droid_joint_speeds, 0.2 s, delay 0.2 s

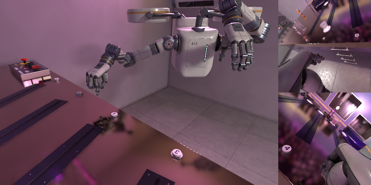R joints 1 67 26 92 46 -68 21, 447 -558 1019, 21 -13 -97, 83 -50 25, 0, tips 21 44 80, 17 47 124, 6 43 74, -10 40 66, -22 38 59. L joints 106 4 -70 67 64 -98 58, 530 -37 1176, 0 0 -100, -100 0 0, 96, tips 15 12 123, 21 -106 124, 4 -106 125, -13 -107 122, -28 -104 102. Torso joints 574. Camera 1131 -370 1343, -90 0 -43, 1 100 -1

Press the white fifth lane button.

[-0.28, -0.25, 0.76, -0.21, -0.12, -0.09, -0.45, 1.00, 0.000, 0.000, 0.000, 0.000, 0.000, 0.000, 0.000, 0.000, 0.000, 0.000, 0.000, 0.000, 0.000, 0.000, 0.000, 0.00, 0.00, 0.00, 0.00, 0.00, 0.00, 0.00, 0.00, 0.000, 0.000, 0.000, 0.000, 0.000, 0.000, 0.000, 0.000, 0.000, 0.000, 0.000, 0.000, 0.000, 0.000, 0.000, 0.000]
